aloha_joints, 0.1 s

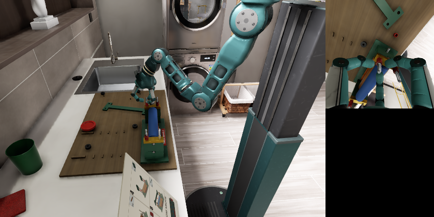R joints 39 14 117 23 -96 152, 413 -216 155, 1 -1 -100, -100 3 -1, 27, tips 0 -22 136, 19 11 136, -19 11 136. Torso joints 835. Base. Camera 408 619 672, -7 -83 -56, -99 10 -2
[0.686, 0.242, 2.047, 0.404, -1.681, 2.660, 0.19, 0.000, -0.022, 0.136, 0.019, 0.011, 0.136, -0.019, 0.011, 0.136, 0.835, 0.000, 0.000, 0.000]

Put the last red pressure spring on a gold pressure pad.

[0.691, 0.325, 2.120, 0.402, -1.808, 2.721, 0.18, 0.000, -0.022, 0.136, 0.018, 0.011, 0.136, -0.019, 0.011, 0.136, 0.835, 0.000, 0.000, 0.000]
